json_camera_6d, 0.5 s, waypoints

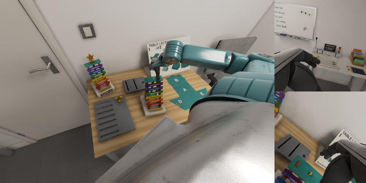R 101 -100 620, 0 65 76, -20 -75 63, 96, tips 15 -12 123, 21 105 125, 4 106 125. L -593 194 17, -61 5 79, 63 -57 52, 96, tips 15 12 123, 21 -106 124, 4 -106 125. Base. Head -42 51. Camera 1480, 0 -63 -77
{"right": {"position": [0.101, -0.100, 0.620], "rotation": [-0.980, 0.149, -0.132, -0.199, -0.749, 0.632], "gripper": 0.096, "thumb": [0.015, -0.012, 0.123], "index": [0.021, 0.105, 0.125], "middle": [0.004, 0.106, 0.125]}, "left": {"position": [-0.593, 0.194, 0.017], "rotation": [-0.478, -0.819, -0.318, 0.634, -0.572, 0.520], "gripper": 0.096, "thumb": [0.015, 0.012, 0.123], "index": [0.021, -0.106, 0.124], "middle": [0.004, -0.106, 0.125]}, "base": [0.000, 0.000, 0.000], "head": [-0.729, 0.887]}

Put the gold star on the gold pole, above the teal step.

{"right": {"position": [0.068, -0.081, 0.632], "rotation": [-0.976, 0.142, -0.166, -0.210, -0.814, 0.541], "gripper": 0.075, "thumb": [0.015, 0.006, 0.125], "index": [0.021, 0.092, 0.126], "middle": [0.004, 0.094, 0.125]}, "left": {"position": [-0.593, 0.194, 0.017], "rotation": [-0.478, -0.819, -0.318, 0.634, -0.572, 0.520], "gripper": 0.096, "thumb": [0.015, 0.012, 0.123], "index": [0.021, -0.106, 0.124], "middle": [0.004, -0.106, 0.125]}, "base": [0.000, 0.000, 0.000], "head": [-0.729, 0.887]}
